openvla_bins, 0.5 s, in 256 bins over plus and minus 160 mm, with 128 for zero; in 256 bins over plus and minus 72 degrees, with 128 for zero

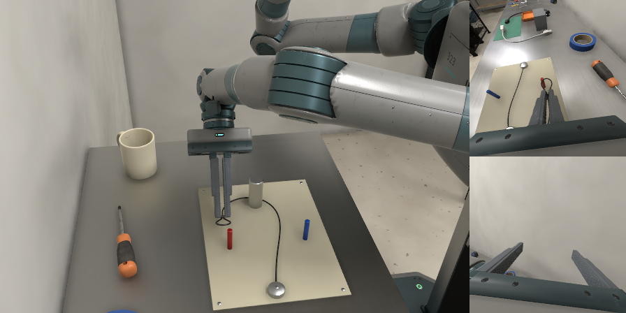R -65 -367 946, -80 41 -44, -58 -37 73, 128. L -24 110 985, 5 99 -14, -100 4 -7, 7. Camera 727, 1 -80 -59

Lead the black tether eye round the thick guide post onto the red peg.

128 128 128 128 128 128 255 130 130 125 128 128 128 0
